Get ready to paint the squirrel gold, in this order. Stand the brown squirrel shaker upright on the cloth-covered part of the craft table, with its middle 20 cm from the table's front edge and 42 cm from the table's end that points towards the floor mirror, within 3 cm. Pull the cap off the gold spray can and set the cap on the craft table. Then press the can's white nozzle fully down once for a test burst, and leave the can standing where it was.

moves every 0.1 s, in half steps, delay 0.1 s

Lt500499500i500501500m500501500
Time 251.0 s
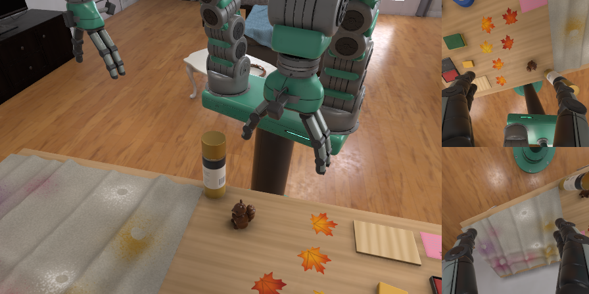C539 R421578428500600500583500444126t500425646i512574647m488574647e460498477 L527584354500600500417500556126t500575645i512426647m488426647e558501408

R510500494500502500500t500506500i500494500m500494500 L504504502503496501500t500494500i500506500m500506500
R525500484500504500500t500512500i500489500m500489500 L509506506506492501500t500488500i500512500m500512500
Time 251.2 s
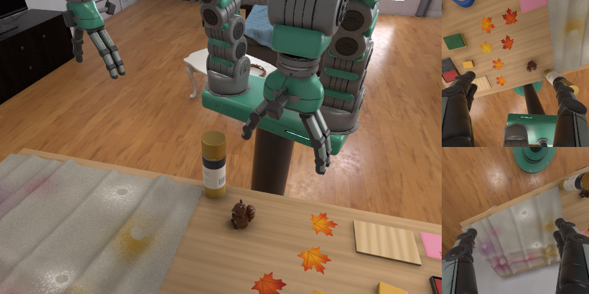C539 R422579428500600500583500444126t500425646i512573647m488573647e460498477 L527585354500600500417500555126t500574646i512427647m488427647e558501408

R546498471500508500500i500489500m500489500 L515508509511486503500t500488500i500512500m500512500
R565498457500510500500t500510499i500490499m500490499 L522512512516478507500t500490500i500511500m500511500
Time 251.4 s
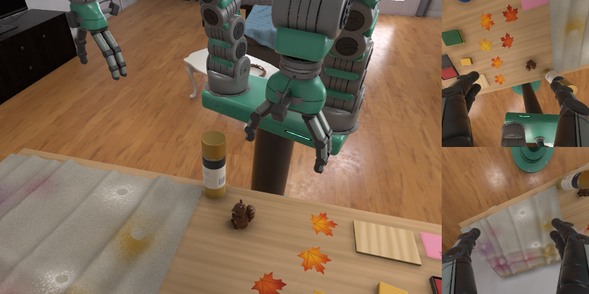C539 R425578426500600500582500442115t500433646i512565647m488565647e462498476 L528585355499600503415498552115t500567646i512435647m488435647e559501407

R580496447500512500500t500507500i500489500m500489500 L526516515519474507500t500493500i500504500m500504500
R585496444500516500500t500506500i500489500m500489500 L528516515520472506500i500504500m500504500
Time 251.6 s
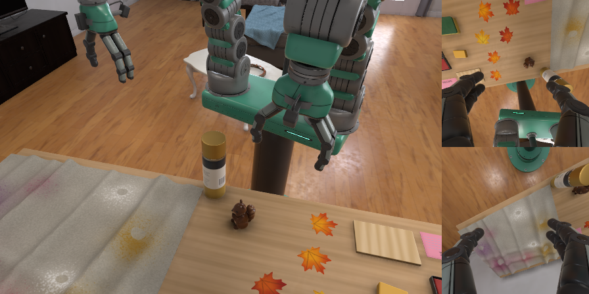C539 R435578419499600500578500438101t500440646i512558647m488558647e470498471 L532587358495599511409491541101t500560646i512441647m488441647e564502404

R589496442499516498500t500505500i500488500m500488500 L530516517521470508500t500501501i500504500m500504500
R589496442499514498500t500506500i500491500m500491500 L530516517521470508500t500488502i500515501m500515501
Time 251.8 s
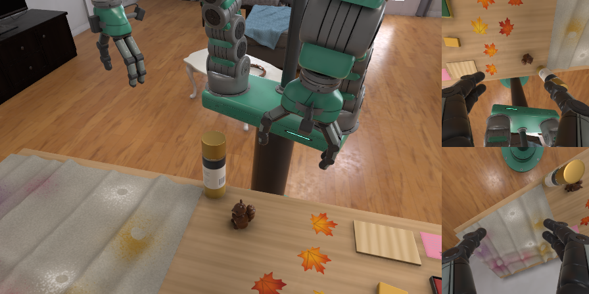C539 R443578414499600500575501434093t500442646i512553647m488553647e473498469 L534589359492598516406487533099t500558646i512442647m488442647e566502402

R588496440499514498500t500507500i500496500m500496500 L530516517521472508500t500500499i500501500m500501500
R589496439499516498500t500508500i500497500m500497500 L531516519521472508500t500492499i500505500m500505500
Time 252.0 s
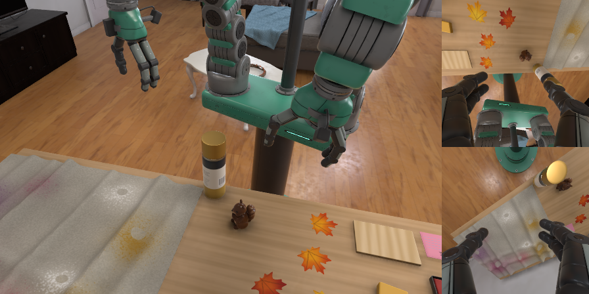C539 R455577406500600500571500429083t500447646i512547647m488547647e482499463 L538591361485596524403481518086t500553647i512450647m488450647e574504399

R590500441499516498500t500501500i500496500m500496500 L531516519523472507500t500504498i500494499m500494499
R590506444499514498500t500513500i500485499m500485499 L532518517523470507500t500503499
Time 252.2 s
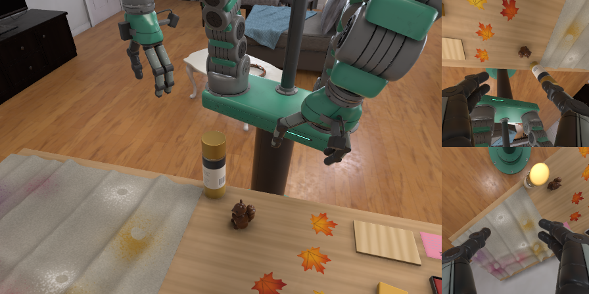C539 R463577401500600500567500426079t500450646i512546647m488546647e484499460 L540592363481594529403478508087t500553646i512449647m488449647e576505398

R589516446500514500500t500502500i500499500m500499500 L531518519523470507500
R588526449500516500500t500508500i500497500m500497500 L531516519521472508500
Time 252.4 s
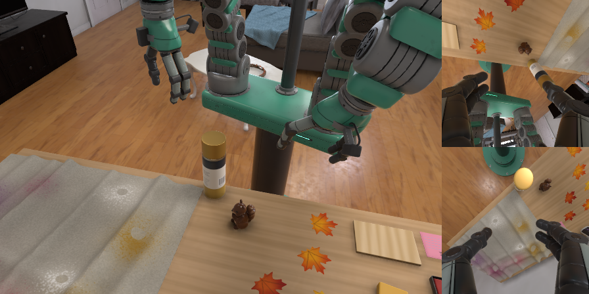C539 R472578395500600500563501422067t500455646i512539646m488539646e490501455 L544594365475591534403475495093t500556646i512446647m488446647e582506395

R587538455499516498500t500498499i500507500m500507500 L531518516520472506500
R583548459499518498500 L531518519520470506500
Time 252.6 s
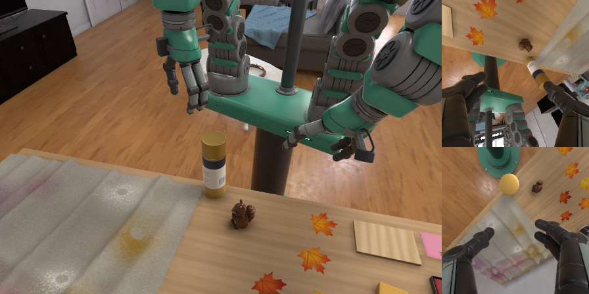C539 R482581389499600501558501419067t500456646i512540647m488540647e495504451 L547596367469587538405473483095t500557645i512445647m488445647e589508394

R579558464497518499500 L532518520521470508500
R573568470497516499500 L531518519521472508500
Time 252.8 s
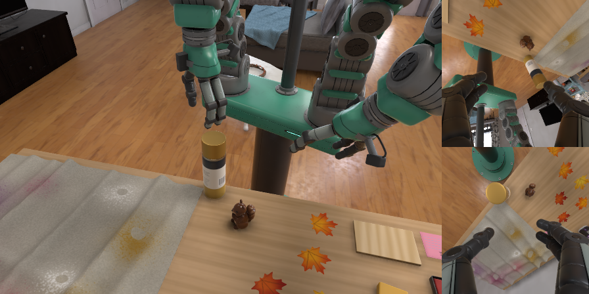C539 R491587385500600501552501415071t500455645i512544647m488544647e500507447 L550598370462583541409473470095t500557645i512445647m488445647e595510393

R569576478499516498500 L531518516521472508500
R561582481499516498500 L531518519520472506500
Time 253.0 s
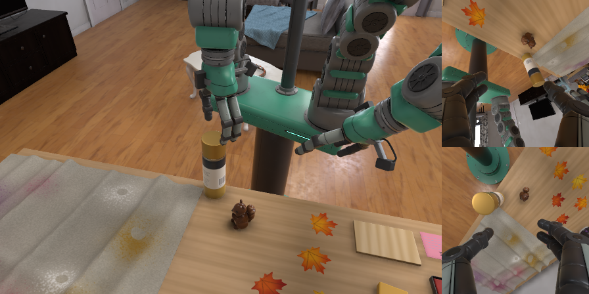C539 R499595382500600501547501412073t500454645i512545646m488545646e506511443 L553600372455578543413473458095t500557645i512445647m488445647e602513393

R553588483497516499500 L531518519520472506500
R542592488498516501500 L531516519521470508500
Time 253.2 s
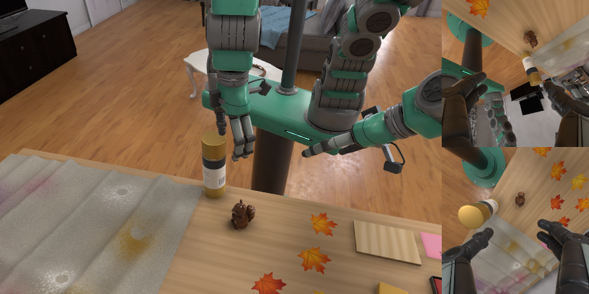C539 R506604380500600501541501409073t500454645i512545646m488545646e510515440 L556602374448574544419475446095t500557645i512444647m488444647e609515393

R534590490500514500500 L531516519521470508500
R524586492499512498500 L530518521523472507500
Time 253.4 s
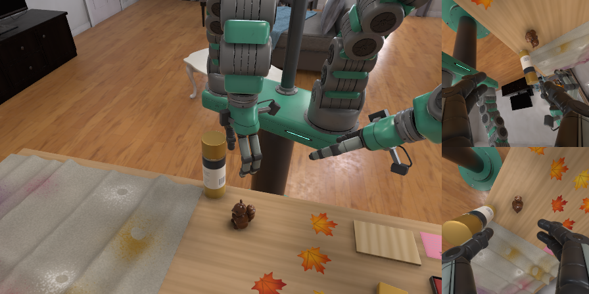C539 R510614378499600501536501407073t500454645i512545646m488545646e515520437 L560604376441568543427477435095t500557645i512444647m488444647e616518394

R515584498497512499500 L531518519520474506500
R504582500498512501500 L530516517518474505500
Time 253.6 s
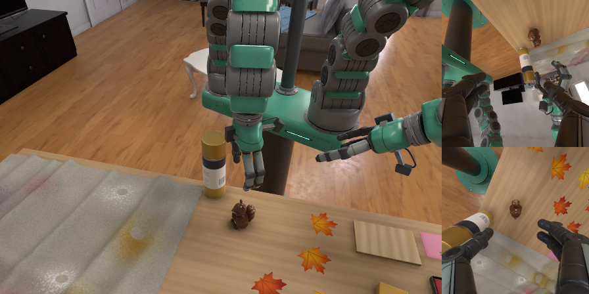C539 R513624378500600501531501405073t500454645i512545646m488545646e517525434 L563606378434563542435481426095t500557645i512444647m488444647e623521395

R502570499498510501500 L521512515515480505500
R502552499497508499500 L514508510511486503500
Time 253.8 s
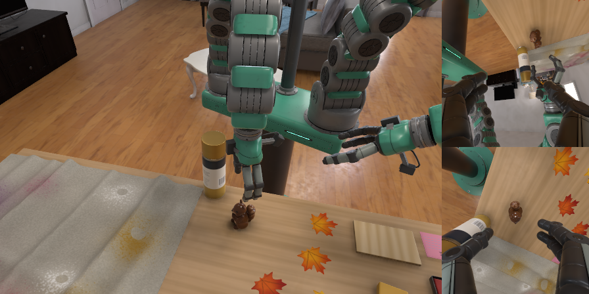C539 R513633377500600501527501404073t500454645i512545646m488545646e518530432 L565607380429559539443485419095t500557645i512444647m488444647e629524397

R501530502 L509504504506492501500
R499512503
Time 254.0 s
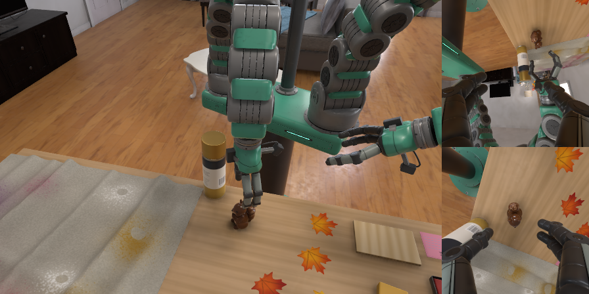C539 R513638377500600500524500403073t500454645i512545646m488545646e518534430 L567608381426556538447487416095t500557645i512444647m488444647e633526399

hold
hold
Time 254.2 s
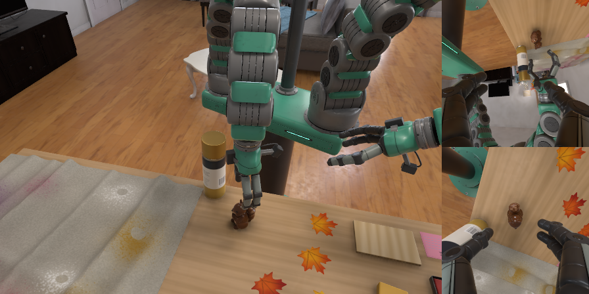C539 R513638378500600500524500403073t500454645i512545646m488545646e519534430 L567608381426556538447487416095t500557645i512444647m488444647e634526399

R499502498t500501500i500499500m500499500
R500514500
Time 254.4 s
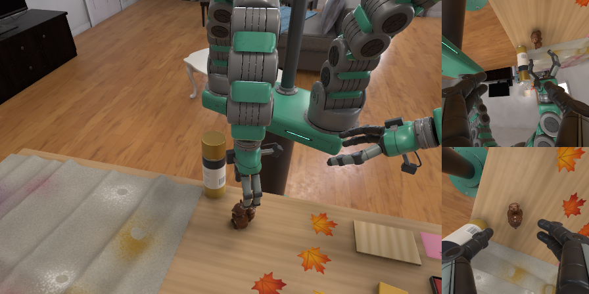C539 R513639378500600500525500403073t500454645i512545646m488545646e519534430 L567608381427556538447487416095t500557645i512444647m488444647e633526399

R498530501t500503500i500497500m500497500
R499546503t500503500i500498500m500498500
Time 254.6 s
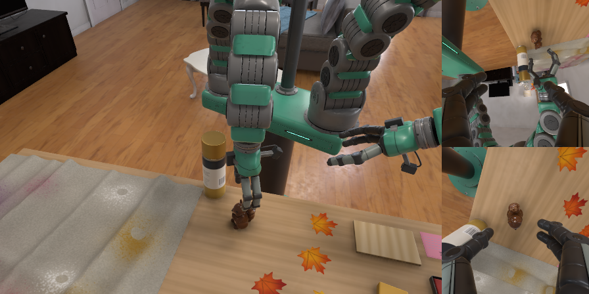C539 R513641378500600500525500403072t500455645i512544646m488544646e519534430 L567608381427557538447487416095t500557645i512444647m488444647e633526399

R499558503t500508500i500494500m500494500
R499560503t500504500
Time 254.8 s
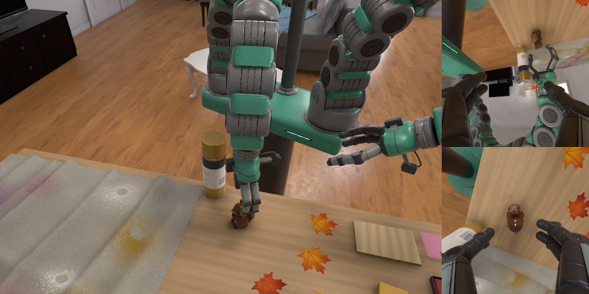C539 R513648378500600500525500403067t500458645i512542646m488542646e519539427 L567608381427557538447487416095t500557645i512444647m488444647e633526399

R500556500t500504500i500497500m500497500
R501548502t500509499i500493499m500493499
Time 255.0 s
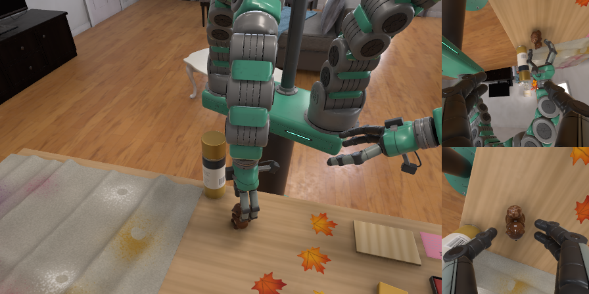C539 R513653378500600500525500403061t500461645i512539646m488539646e519541426 L567608381427557538447487416095t500557645i512444647m488444647e633526399

R499538503t500505500i500496500m500496500
R500528500t500504500i500495500m500495500
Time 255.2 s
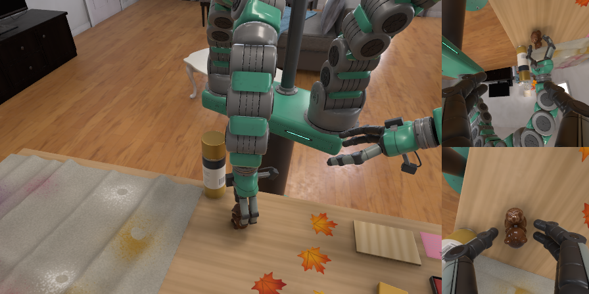C539 R513658378500600500525500403055t500465645i512536646m488536646e519544425 L567608381427557538447487416095t500557645i512444647m488444647e633526399

R500522500t500504501i500496501m500496501
R500514500i500495500m500495500
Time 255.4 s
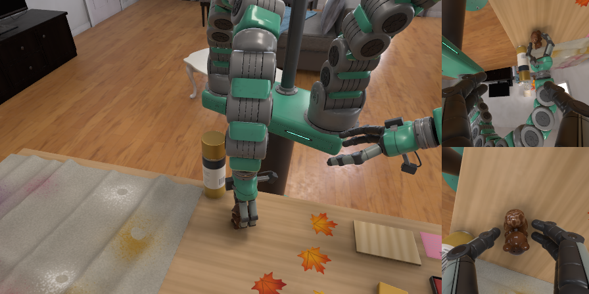C539 R513661378500600500525500403051t500466645i512534646m488534646e519546423 L567608381427557538447487416095t500557645i512444647m488444647e633526399

Rt500504500i500495500m500495500
Rt500505500i500495500m500495500
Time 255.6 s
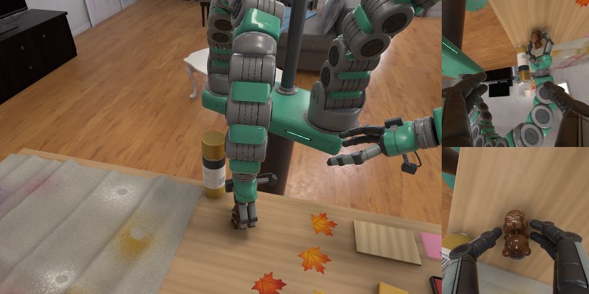C539 R513662378500600500525500403045t500469645i512531647m488531647e519548423 L567608381427557538447487416095t500557645i512444647m488444647e633526399

Rt500505500i500495500m500495500
Rt500505500i500495500m500495500
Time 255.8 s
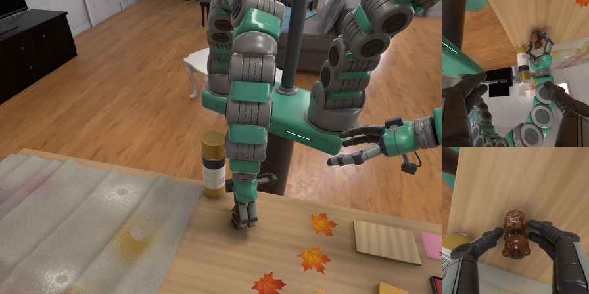C539 R513662378500600500525500403038t500473645i512528646m488528646e519548423 L567608381427557538447487416095t500557645i512444647m488444647e633526399

Rt500505500i500495500m500495500
Rt500505500i500495500m500495500
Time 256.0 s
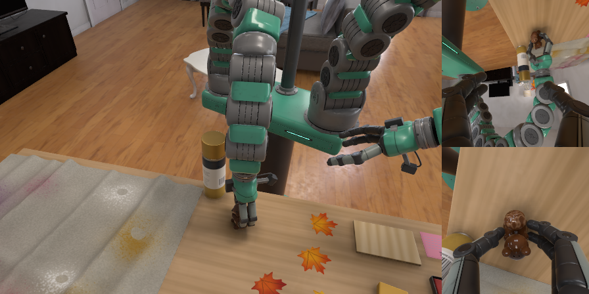C539 R513662378500600500525500403034t500475645i512526646m488526646e519548423 L567608381427557538447487416095t500557645i512444647m488444647e633526399

Rt500499500i500495500m500495500
Rt500499500i500495500m500501500
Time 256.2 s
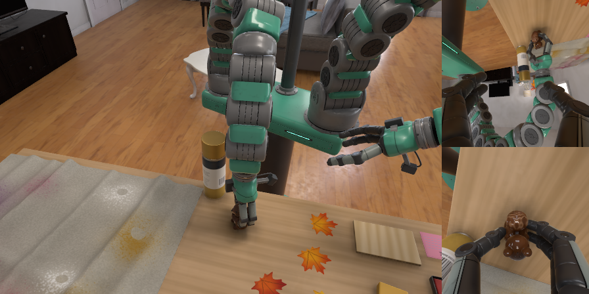C539 R513662378500600500525500403030t500477646i512523646m488524647e519548423 L567608381427557538447487416095t500557645i512444647m488444647e633526399

Rt500503500i500499500m500499500
Rt500511497i500497498m500495498
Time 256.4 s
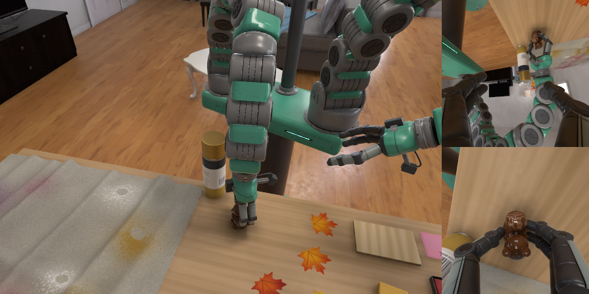C539 R513662378500600500525500403031t500475646i512521647m488524647e519548423 L567608381427557538447487416095t500557645i512444647m488444647e633526399

Rt500515495i500494497m500491497
R500498500t500512496i500493498
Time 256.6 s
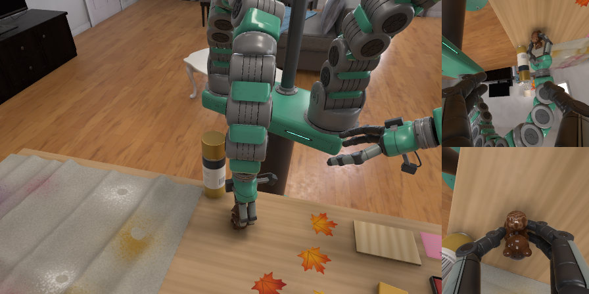C539 R513662378500600500525500403028t500478645i512522646m488524647e519548423 L567608381427557538447487416095t500557645i512444647m488444647e633526399

R500484500i500492498m500490497
R500466500
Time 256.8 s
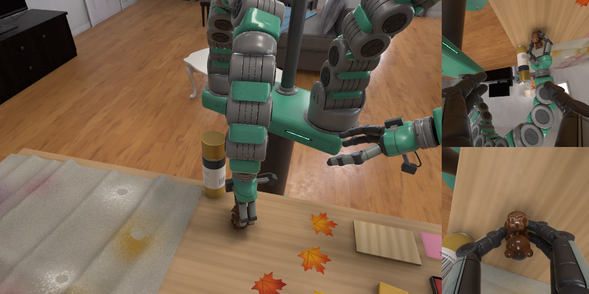C539 R513661378500600500525500403027t500479645i512522646m488524646e519547423 L567608381427557538447487416095t500557645i512444647m488444647e633526399

R494446499
R483432496
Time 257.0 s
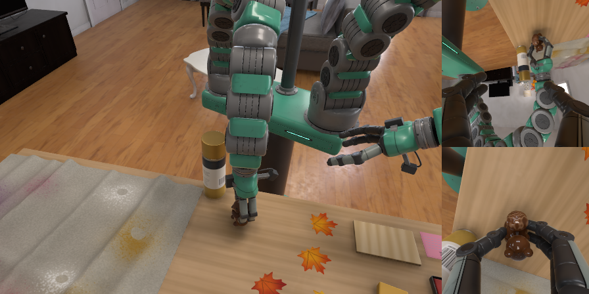C539 R513657378500600500525499403027t500478645i512522646m488524646e519545424 L567608381427557538447487416095t500557645i512444647m488444647e633526399

R458436489t500511496
R430450487t500513496i500490498m500488497
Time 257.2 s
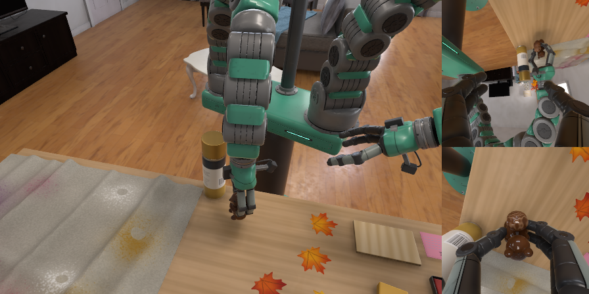C539 R510649377500600499525499403027t500478645i512522646m488524646e518540427 L567608381427556538447487416095t500557645i512444647m488444647e633526399

R412472487t500514495i500489497m500487496
R404490490t500515494m500486496
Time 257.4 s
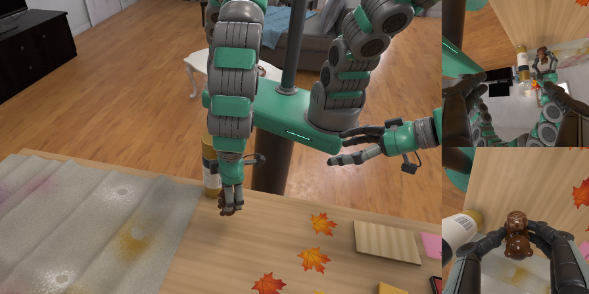C539 R502644376500600499525499403027t500479645i512522646m488524646e512537427 L567608381427556538447487416095t500557645i512444647m488444647e633526399

R401500496i500488496
R400502502
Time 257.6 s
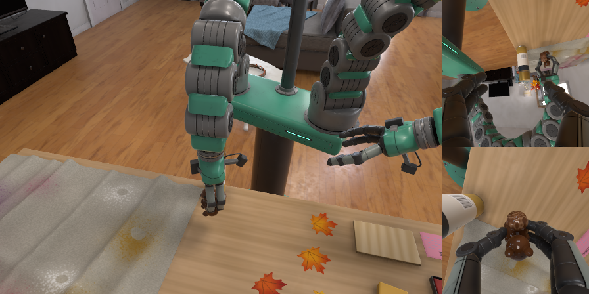C539 R491644375500600500525500403026t500479645i512521646m488524646e503537426 L567608381427556538447487416095t500557645i512444647m488444647e633526399

R399502509
R401502512
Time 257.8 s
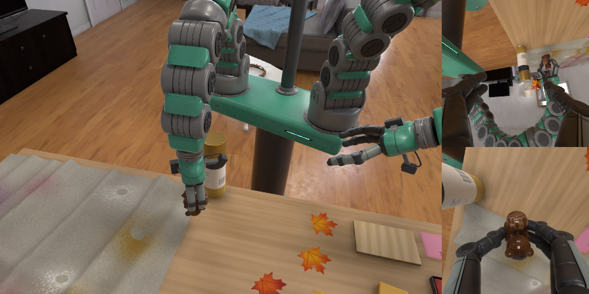C539 R480644375501600500525499403026t500479645i512521646m488524646e495537425 L567608381427556538447487416095t500557645i512444647m488444647e633526399

R401500512
R400500513
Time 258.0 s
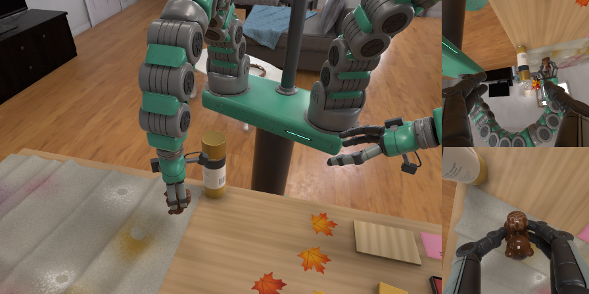C539 R469644377501600500525499403026t500479645i512521646m488524646e487537426 L567608381427556538447487416095t500557645i512444647m488444647e633526399

R401500515
R401500515
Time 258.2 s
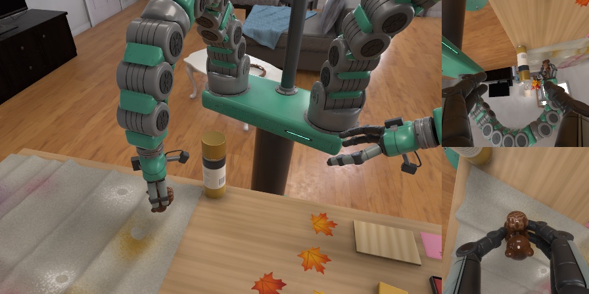C539 R458644378501600500525500403026t500479645i512521646m488524646e478537426 L567608381427556538447487416095t500557645i512444647m488444647e633526399

R401500515
R401498512
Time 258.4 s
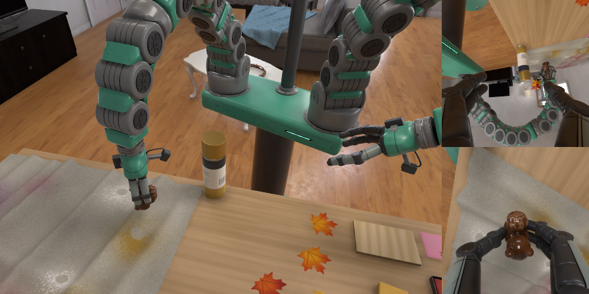C539 R447644380501600500525500403026t500479645i512521646m488524646e470538428 L567608381427556538447487416095t500557645i512444647m488444647e633526399

R400498511
R400502513
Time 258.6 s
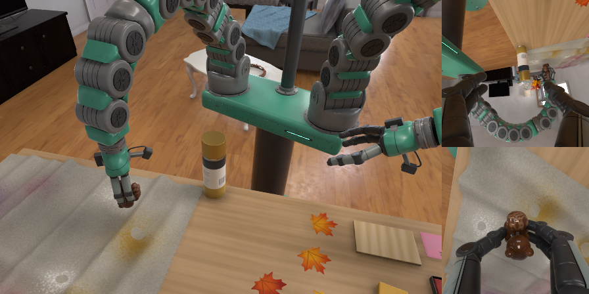C539 R433644382501600500525499403026t500479645i512521646m488524646e458540429 L567608381427556538447487416095t500557645i512444647m488444647e633526399

R404510516
R408516515
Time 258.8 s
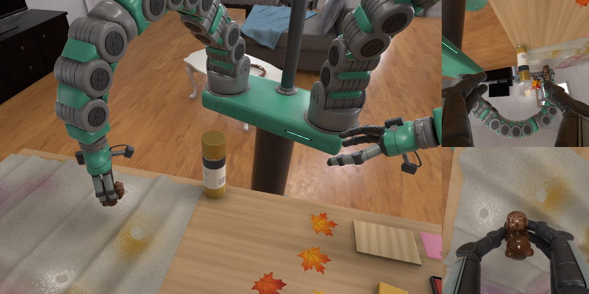C539 R422645384501600500525500403026t500479645i512521646m488524646e450542430 L567608381427556538447487416095t500557645i512444647m488444647e633526399

R425532512
R448550507
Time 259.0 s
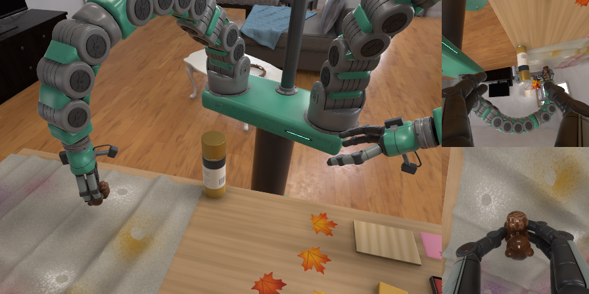C539 R413648385501600500525500403026t500479645i512521646m488524646e443546431 L567608381427556538447487416095t500557645i512444647m488444647e633526399

R472550504
R491536501
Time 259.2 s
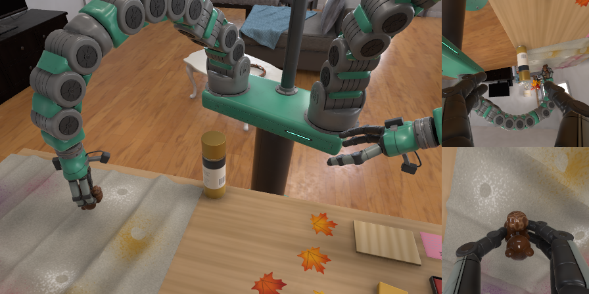C539 R410652385501600500524500403026t500479645i512521646m488524646e441549430 L567608381427557538447487416095t500557645i512444647m488444647e633526399

R500518500
hold
